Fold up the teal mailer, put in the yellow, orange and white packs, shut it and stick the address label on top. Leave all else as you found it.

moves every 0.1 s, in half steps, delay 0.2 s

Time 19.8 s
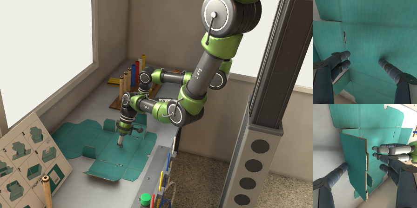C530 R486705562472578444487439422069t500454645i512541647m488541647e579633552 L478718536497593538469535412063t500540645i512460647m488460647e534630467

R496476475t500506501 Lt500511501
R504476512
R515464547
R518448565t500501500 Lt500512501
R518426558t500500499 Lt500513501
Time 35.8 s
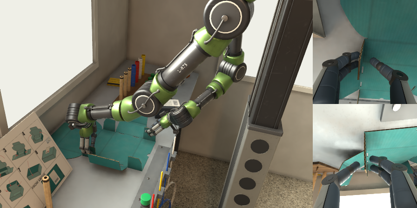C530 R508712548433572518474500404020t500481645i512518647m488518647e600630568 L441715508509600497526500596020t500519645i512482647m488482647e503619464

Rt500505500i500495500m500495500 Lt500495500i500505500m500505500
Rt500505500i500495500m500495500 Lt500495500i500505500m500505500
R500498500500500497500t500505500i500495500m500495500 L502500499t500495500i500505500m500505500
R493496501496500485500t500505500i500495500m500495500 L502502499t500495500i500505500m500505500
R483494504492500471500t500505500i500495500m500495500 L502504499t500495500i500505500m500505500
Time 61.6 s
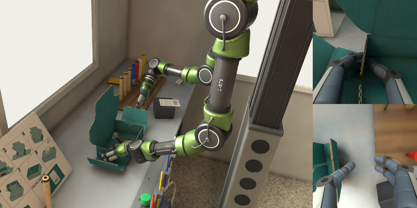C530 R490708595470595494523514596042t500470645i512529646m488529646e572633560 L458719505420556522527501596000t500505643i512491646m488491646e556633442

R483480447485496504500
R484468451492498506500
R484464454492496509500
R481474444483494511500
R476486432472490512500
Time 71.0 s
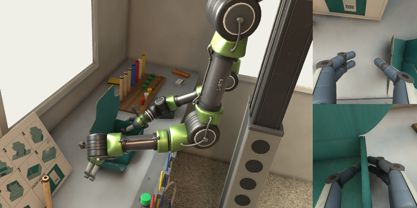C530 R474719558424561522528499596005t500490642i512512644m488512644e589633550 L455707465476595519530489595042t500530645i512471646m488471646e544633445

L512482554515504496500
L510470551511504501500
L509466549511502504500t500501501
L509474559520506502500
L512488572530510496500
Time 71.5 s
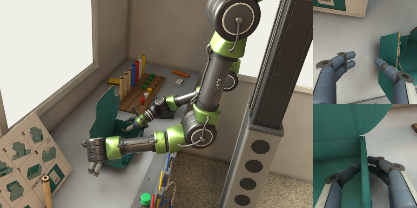C530 R474719558424561522528499596005t500490642i512512644m488512644e589633550 L457705475479593531533477592042t500530645i512471646m488471646e545633445

L511502575538512490500
L512510572537512489500
L517514566529510495500
L521516565518506503500
L520512561504502512500t500501499
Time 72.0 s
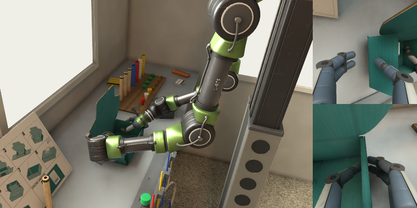C530 R474719558424561522528499596005t500490642i512512644m488512644e589633550 L460703490486584552537456581042t500530646i512471646m488471646e541633446

L512510557495496517500
L504508550492496519500
L498508545492494519500
L498508542492494519500
L498512540488492517500t500501501
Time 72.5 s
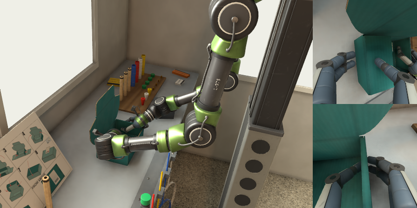C530 R474719558424561522528499596005t500490642i512512644m488512644e589633550 L463705501479581555541457580042t500530645i512471646m488471646e545633446

L496518534478486520500
L490520526470480524500t500500501
L490516516475484520500
L492510509486490511500t500497500i500502500m500502500
Lt500494498i500505499m500505499
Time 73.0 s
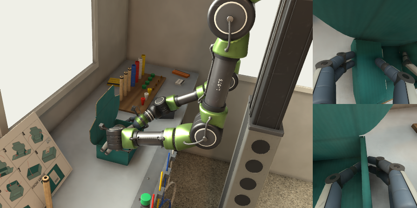C530 R474719558424561522528499596005t500490642i512512644m488512644e589633550 L462708508463583542540473588045t500532646i512470646m488470646e551633445

L494504505t500492498i500507499m500507499
Lt500494498i500506499m500506499
hold
L495506507497498502500t500495499i500507499m500507499
L493518508490492513500t500486496i500514497m500514497
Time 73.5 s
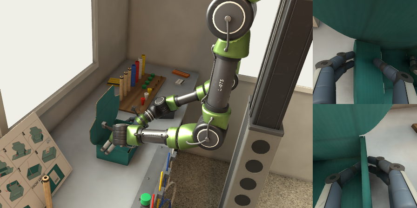C530 R474719558424561522528499596005t500490642i512512644m488512644e589633550 L462708508457583535537481591039t500527644i512471646m488471646e553633444

L493528508486488524500t500478492i500521494m500521494
L495530507492490532500
L501530504501496533500t500486495i500522494m500522494
L502528503507500531500t500491497i500518495m500518496
L501528502508502527500i500517496
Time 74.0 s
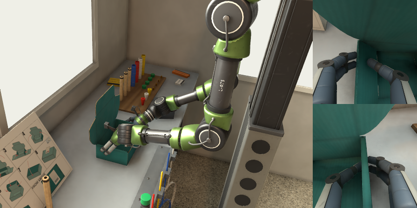C530 R474719558424561522528499596005t500491642i512513645m488513644e589633550 L460710508445579527533491594017t500511639i512477644m488477644e556633443

L502526503509502524500
L501524502509502521500t500495498
L501524502507502518500
L500524500506500513500
L500526500503500508500
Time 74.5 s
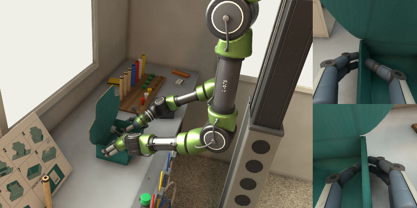C530 R474719558424561522528499596005t500491642i512513645m488513644e588633550 L460712507429564530534494594010t500508639i512481644m488481643e559633441

L497526500
L497528500499498498500
L499528498t500489496i500516495m500516496
L500528500498498497500
hold
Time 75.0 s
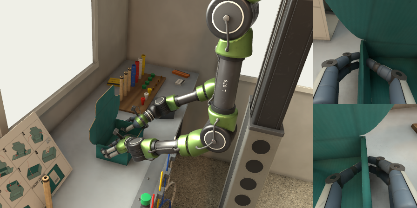C530 R474719559424561522528499596005t500491642i512513645m488513644e588633550 L460713506424557531534495594009t500509639i512484644m488484643e559633441

L498524501
hold
hold
hold
L497530502498498497500t500491497i500513496m500513497
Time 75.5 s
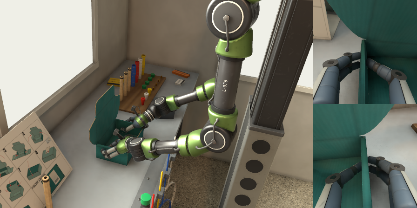C530 R474719559424561522528499596005t500491642i512513645m488513644e588633550 L460713506424557529533496594007t500509639i512485644m488485643e559633441

L494536502498496497500t500493498i500511496m500511497
L493540501496494498500t500494499i500510497m500510498
L493538501496494498500t500495499i500509498m500509498
L494536499494492499500i500508498m500508498
L496532498494492499500t500495498i500507498m500507498
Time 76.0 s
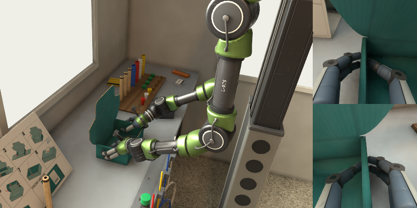C530 R474719559424561522528499596005t500491642i512513645m488513644e588633550 L460716506423558526531498595008t500511641i512486644m488485644e557633442

L496530498t500494499i500509498m500509498
hold
hold
Lt500493498
L496520501504498502500i500509497m500509497
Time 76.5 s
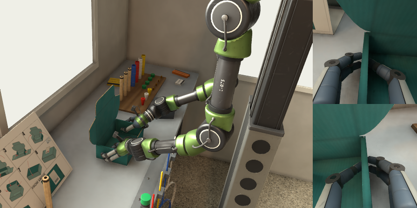C530 R474719559424561522528499596005t500491642i512513645m488513644e588633550 L460719505423560521527501596005t500509641i512487644m488487644e556633442

hold
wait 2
Rt500504499i500496499m500496499 Lt500497499i500505499m500504499
Rt500501500i500499500m500499500 Lt500501500i500501500m500501500
Rt500499500i500502500m500502500 Lt500502500i500499500m500499500
Rt500497500i500503500m500503500 Lt500503500i500497500m500497500
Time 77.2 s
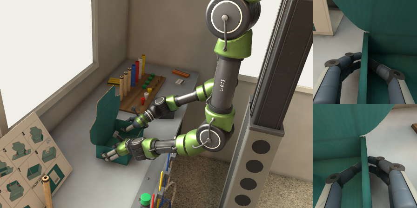C530 R474719559424561522528499596005t500491642i512513645m488513644e588633550 L460719505423560520528503596005t500509642i512487645m488487645e556633442

Rt500496500i500504500m500504500 Lt500503500i500496500m500496500
Rt500489501i500509501m500509501 Lt500510502i500491501m500491501
Rt500487502i500509501m500509501 Lt500512503i500491501m500490501
Rt500488502i500508501m500508501 Lt500512503i500492501
Ri500505501m500505501 Lt500508502i500495501m500495501
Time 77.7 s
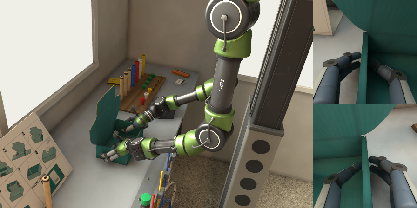C530 R474719559424561522527498596019t500483643i512519645m488519645e588633550 L459719506423560521528503596019t500516643i512481645m488481645e556633442

Rt500496501i500503501m500503501 Lt500505501m500497501
Rm500502501
Li500499500
R498508501i500501500 L496510498
R498494501 L496498498
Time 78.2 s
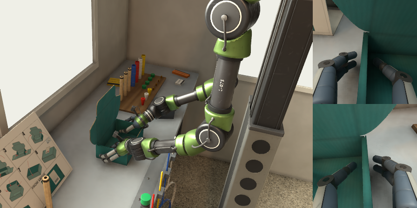C530 R474719559424562522527498596036t500473645i512526647m488526647e588633550 L459719506423560521528502596036t500527645i512474646m488474647e556633442

R500472500t500499500 L499474498
R502444499 L502446499
R508420497 L506418498
R518410493 L516408495
R518424493 L518424493
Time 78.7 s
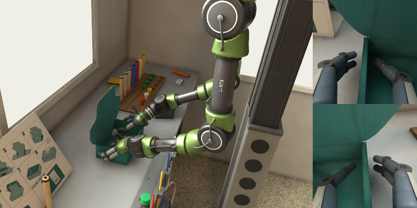C530 R474714559423560522527500596037t500473645i512526647m488526647e592633550 L459714506423561521527501596036t500527645i512474646m488474647e559633441

R512454496 L512454496
hold
hold
hold
hold
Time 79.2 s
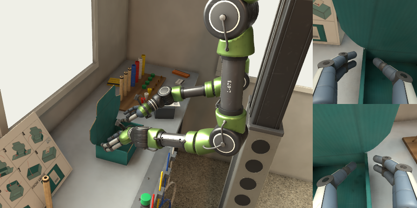C530 R476702558422559522527500596037t500472645i512526647m488526647e601631548 L461702505422559521527501596036t500527645i512474646m488474647e566632436

hold
hold
L504498499
R504500499 L506498498
L506498498
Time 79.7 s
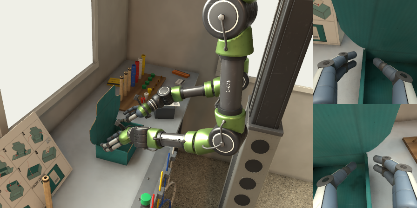C530 R476702558422559522527500596037t500472645i512526647m488526647e601631548 L461702505422559521527501596036t500527645i512474646m488474647e566631436

hold
R503500500
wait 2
L502500499
R502492499t500494500i500506500m500507500 L501494494
R504468499t500485500i500515500m500515500 L495476478502500496500
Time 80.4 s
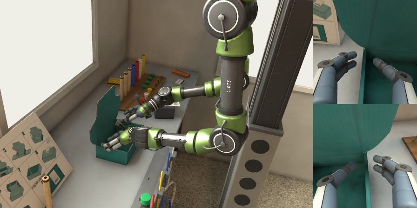C530 R477702558422559522527500596037t500472645i512526647m488526647e601631548 L462702505422559521527501596036t500527645i512474646m488474647e567631435

R515440496t500478500i500522500m500522500 L487450454501498492500
R541416488t500474500i500527500m500527500 L475424423500496487500
R566412480t500474500i500525500m500525500 L465404398497496487500
R577442477t500475500i500524500m500524500 L459396382497496490500
R571476480t500484500 L457394376497498492500
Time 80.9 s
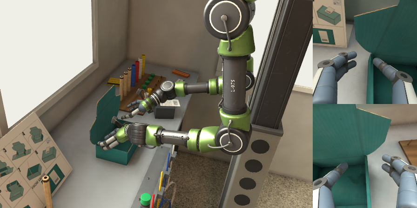C530 R482690556422559522527500596093t500444646i512555647m488554647e610628546 L458691494426563521526498597036t500527645i512474646m488474647e573630438

R544498488t500491500i500511499m500512499 L459396374
Rt500495499i500506499m500506499 L459396374
R504502499t500497500 L460396373498500501500
L462396372498502504500
Ri500501500 L465396369499502508500
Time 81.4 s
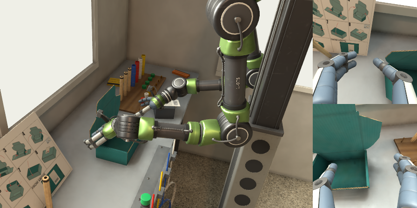C530 R491687554422559522527500596126t500426645i512573646m488573646e619625545 L449668467428566520525499597036t500527645i512474646m488474647e571631448

L469398368500502510500
L471400367502502512500
L475410372503502510500
L477436391500500510500
L481462415
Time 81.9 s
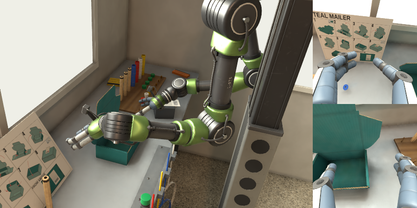C530 R491687554422559522527500596126t500425646i512574646m488573646e619625545 L443649441424562521527499596036t500527645i512474646m488474647e558633449

L490484452498500504500
hold
R501498502
hold
L501498502
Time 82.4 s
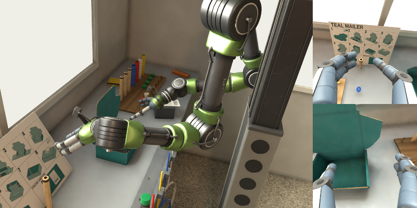C530 R491687554422559522527500596126t500425646i512574646m488573646e619625545 L440642427422559522527500596036t500527645i512474646m488474647e548633444

hold
hold
L500498500
R501500502
hold
L501498502
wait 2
B500499501
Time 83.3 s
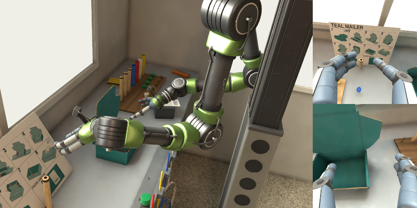C530 R491687554422559522527500596126t500425646i512574646m488573646e619625545 L440642428422559521527501596036t500527645i512474646m488474647e547633444

B499493505
B499483513
B498471521
B498461529
B497452535
B497445541
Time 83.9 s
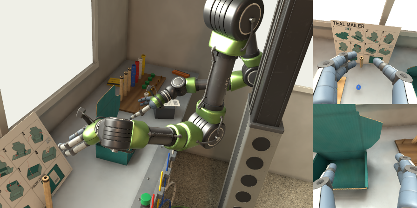C530 R491687556422559520523499597126t500425646i512574646m488573646e620625553 L444642427421559519523500597036t500527645i512474646m488474647e552633449

R501500502 B497440545
B497437548
B497435549
B498435549
B498437547
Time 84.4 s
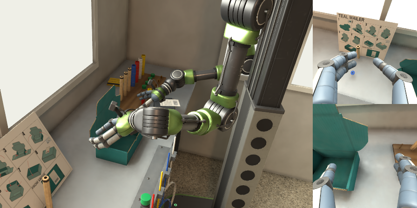C530 R491687571419559507508500600126t500425646i512574646m488573646e619625587 L465642437419559506508501600036t500527645i512474646m488474647e568633473

B497441545
B497446541
B498453535
B498462528
B498472521
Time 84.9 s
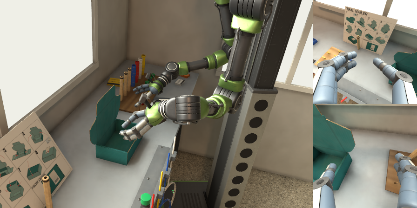C530 R488687586419559492490500600126t500425646i512574646m488573646e611625623 L486641449420559492490501600036t500527645i512474646m488474647e581633503

B499482514
hold
hold
hold
hold
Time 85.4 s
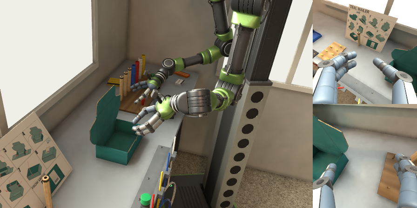C530 R486687591420559487483500599126t500425646i512574646m488573646e606625638 L493641455420559486483501599036t500527645i512474646m488474647e584633515

hold
hold
hold
R501508502e500510500 L501508502e500510500
R502524499e500526500 L502526499e500526500
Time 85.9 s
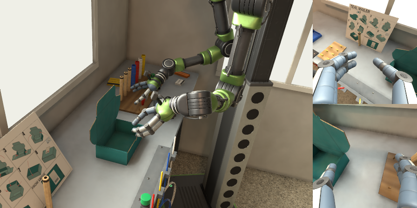C530 R486687590420559487484500599126t500425646i512574646m488573646e606625637 L493642454420559486483501599036t500527645i512474646m488474647e584633515

R502544499e499542498 L502544499e500542500
R500558500e497552500 L502558499e501550502
R501562502e496554498 L501562502e502552503
R501558502e497552500 L502558503e501552502
R501552502e500552500 L502550503e500552500
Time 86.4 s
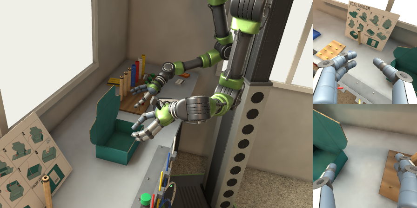C530 R486694591420559487484500599126t500425646i512574646m488573646e606631637 L493648454420559486484501599036t500527645i512474646m488474647e584639515

R501542502e503552500 L501540502e499552498
R501526502e504540502 L501526502e498542497
hold
hold
hold
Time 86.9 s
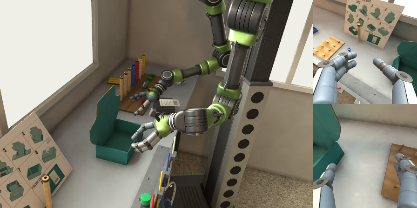C530 R486705591420559487484500599126t500425646i512574646m488573646e606642637 L493659455420559486483501599036t500527645i512474646m488474647e584651515

R494476505510496503500
R485450510521492507500
R475422523544480514500
R468408541565470520500
R465404559578462525500
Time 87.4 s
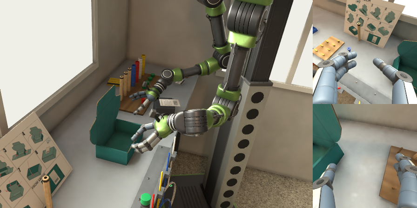C530 R485701591420558488482495598126t500425646i512574646m488573646e606642637 L493659455420559486483501599036t500527645i512474646m488474647e584651515

R464406570584458525500
R463412578586454521500
R461416582585450517500
R462422587584448512500
R463426591583446508500
